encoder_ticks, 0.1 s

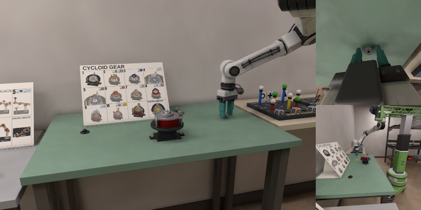R joints 56 77 -128 116 58 -64 54, 732 -30 24, 0 0 -100, 32 -95 0, 44. Torso joints 537. Base. Camera -262 557 389, 93 -22 -28, -24 -97 -1
2680,2920,590,3371,2714,1318,2660,44,537,0,0,2048

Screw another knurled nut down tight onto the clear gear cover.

2680,2920,591,3372,2714,1318,2660,4,537,0,0,2048
